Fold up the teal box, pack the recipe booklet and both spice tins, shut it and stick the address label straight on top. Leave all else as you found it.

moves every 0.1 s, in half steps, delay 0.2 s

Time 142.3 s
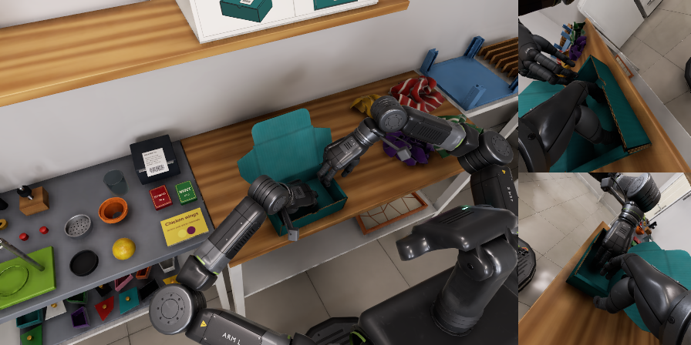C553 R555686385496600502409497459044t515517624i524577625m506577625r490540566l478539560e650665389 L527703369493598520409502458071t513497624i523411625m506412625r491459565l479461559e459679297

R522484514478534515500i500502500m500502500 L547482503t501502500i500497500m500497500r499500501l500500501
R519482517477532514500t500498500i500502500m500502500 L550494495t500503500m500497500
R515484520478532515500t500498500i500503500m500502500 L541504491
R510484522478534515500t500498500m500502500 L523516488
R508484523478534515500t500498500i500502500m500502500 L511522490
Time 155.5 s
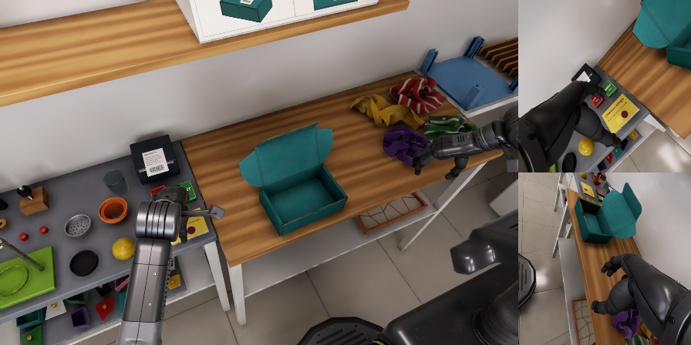C553 R616672380500600500404500529062t515508624i524585625m506585625r491540565l479539560e706655350 L454677350498600502522502402096t515508624i524398625m506398625r490459566l479461559e456654252

L489540526499480497500
L491566520
L493584517
L494582513
L497552507
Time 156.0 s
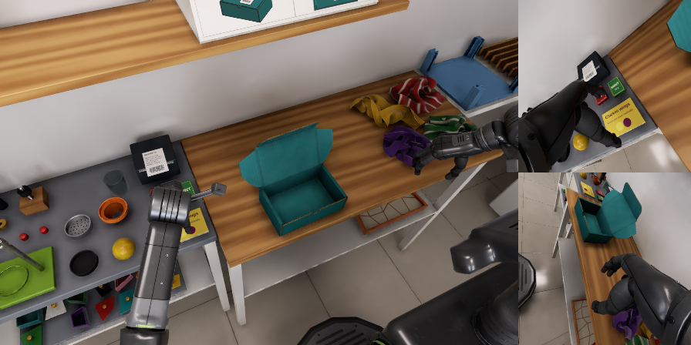C553 R616672380500600500404500529062t515508624i524585625m506585625r491540565l479539560e706655350 L452686357500600500540500408096t515508624i524398625m506398625r490459566l479461559e456657258

L501520503
hold
hold
hold
hold
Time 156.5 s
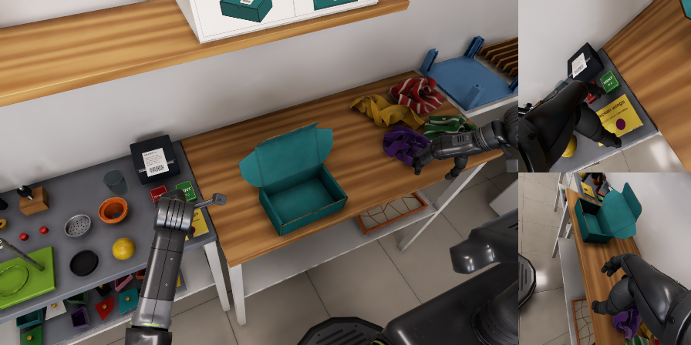C553 R616672380500600500404500529062t515508624i524585625m506585625r491540565l479539560e706655350 L451696358500600500539500408096t515508624i524398625m506398625r490459566l479461559e456659258

L499498497
R502498496 L499496497
hold
hold
L500498500
hold
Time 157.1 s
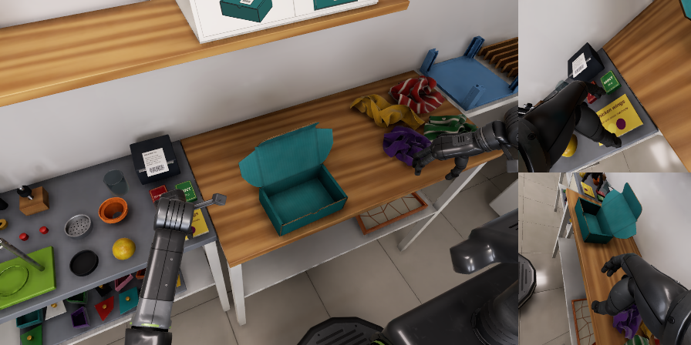C553 R616672380500600500404500529062t515508624i524585625m506585625r491540565l479539560e706654350 L451695358500600500539500408096t515508624i524398625m506398625r490459566l479461559e456659257

hold
L503512499
L505526498
L505536498
L503534497
L503532499
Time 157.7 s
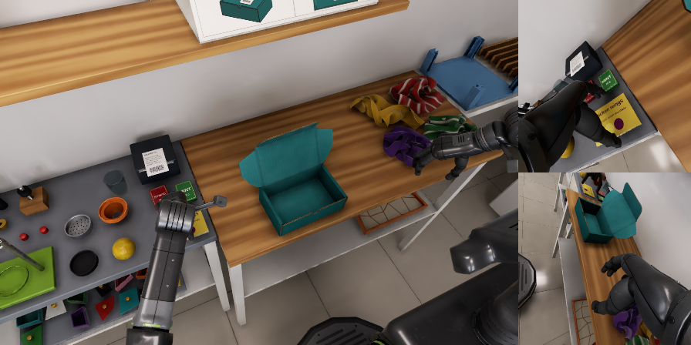C553 R616672380500600500404500529062t515508624i524585625m506585625r491540565l479539560e706654350 L451700358500600500539500408096t515508624i524398625m506398625r490459566l479461559e456660257

L501528498
L500518500
L501508498e499494502
hold
R500498500
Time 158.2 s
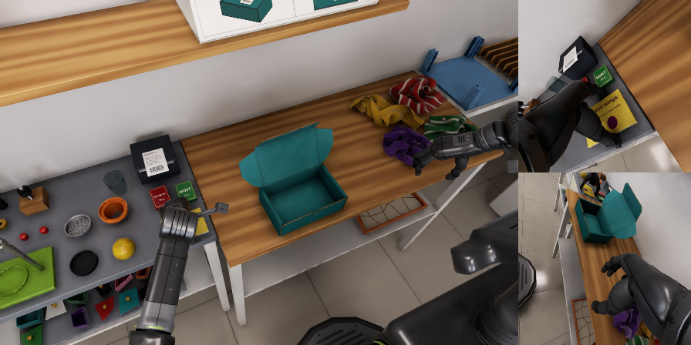C553 R616672379500600500404500529062t515508624i524585625m506585625r491540565l479539560e706655350 L452705358500600501539501408096t515508624i524398625m506398625r490459566l479461559e456661257

hold
Lt500494501i500505500m500506501
hold
Li500505500
Lt500495500i500504500
Lt500495500i500505500m500506500
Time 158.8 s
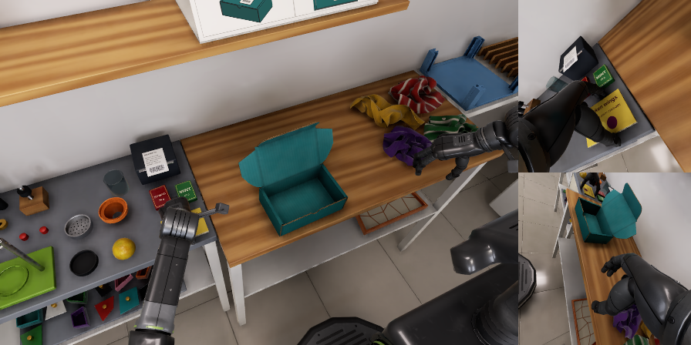C553 R616672379500600500404500529062t515508624i524585625m506585625r491540565l479539560e707655350 L452705358500600502539502408089t515505624i524403625m506399625r490459566l479461559e456660256

Li500505500m500501500
Lt500494501i500504500
Lt500493501i500505500
Li500505500
Li500505500
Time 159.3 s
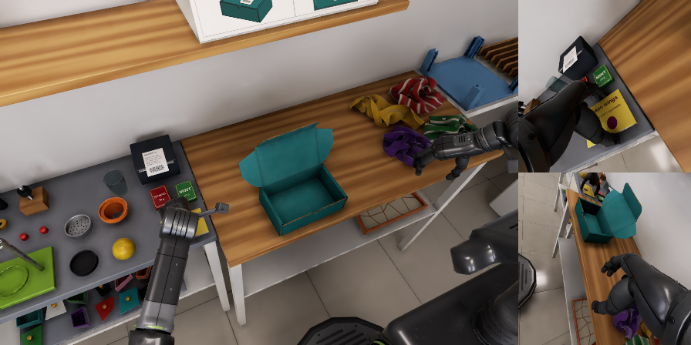C553 R616672379500600500404500529062t515508624i524585625m506585625r491540565l479539560e707655350 L452705358500600501539501408084t515503624i524409625m506400625r490459566l479461559e456660257

Lt501494501i500502500m500504501
Lt501485501i499506500m500509501r500500497l500500498
Lt501476501i499510501m500513501l501500497
Lt501475500i499511500r500500497
Lt502476500i499514500m500509500r500500497l501499497
Li499517500m500506500r500500497
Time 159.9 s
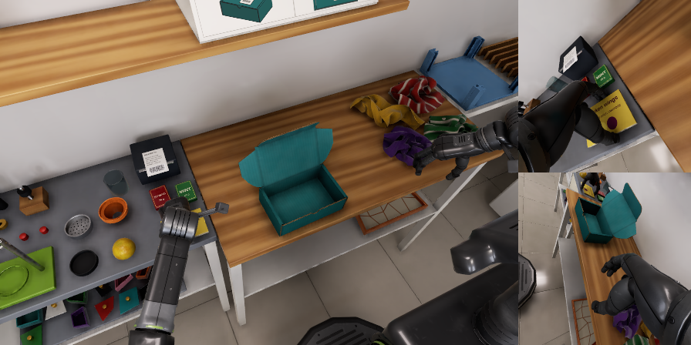C553 R616672379500600500404500529062t515508624i524585625m506585625r491540565l479539560e707655350 L452704358500600501539501408076t514499625i524409625m506407625r490459563l479461557e456660257

Ll500500498
Lt502477499r500500497l500500498
hold
L501506498r500499497l500499498
L501496498
L501482498
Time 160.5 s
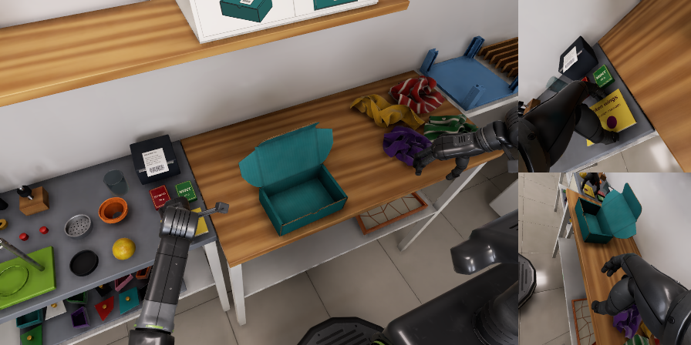C553 R616672379500600500404500529062t515508624i524585625m506585625r491540565l479539560e706655350 L452704358500600501539501408075t514499624i524409625m506408625r490459558l479460553e456660257

L501462498r500499499l500499499
L501444498
L501434498
L500436500r499499499
L500458500
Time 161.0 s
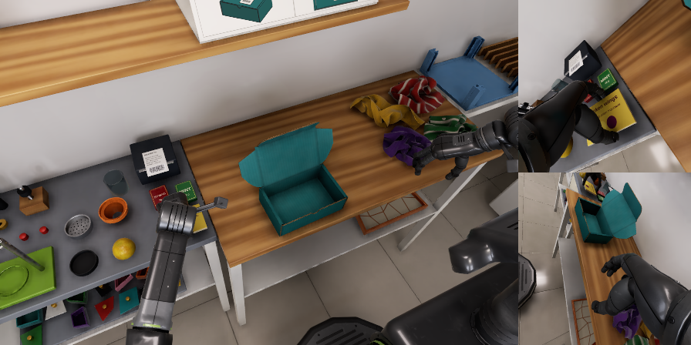C553 R616672380500600500404500529062t515508624i524585625m506585625r491540565l479539560e706655350 L452695358500600501539500408075t514498624i524409625m506408625r490458557l478459551e456658257

L501480498
hold
L501498498
hold
L502492501500508500500
L507478503500524500500
